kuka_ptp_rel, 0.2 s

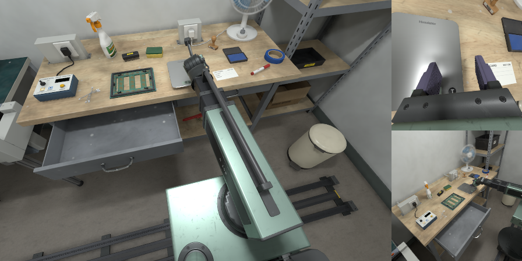R joints -4 47 62 -25 -40 1, 701 -9 883, 78 -22 -58, 5 -91 41, 62. Torso joints 519. Base. Camera 22 154 1386, 52 -12 -85, -23 -97 0

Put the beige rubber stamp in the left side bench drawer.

PTP_REL {A1 4.15, A2 17.0, A3 16.8, A4 6.28, A5 -1.12, A6 -1.67}
GRIP(66.3)
